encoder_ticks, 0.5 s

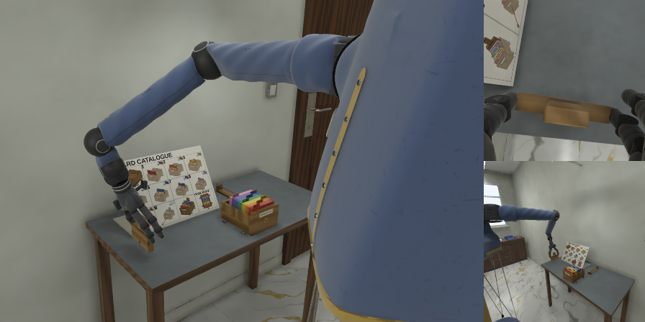R joints 89 47 -124 84 -75 -1 -13, 698 -536 104, -24 -26 -94, -78 62 3, 126, tips 0 -72 179, 15 85 178, -15 69 182. Torso joints 892. Base. Camera 256 607 788, 8 -94 -33, -99 -10 5
3057,2578,637,3008,1190,2037,1894,126,0,-72,179,15,85,178,-15,69,182,892,0,0,2048

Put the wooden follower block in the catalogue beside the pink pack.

3160,2663,621,3130,1135,2004,1811,111,0,-57,181,15,85,178,-15,49,184,891,0,0,2048
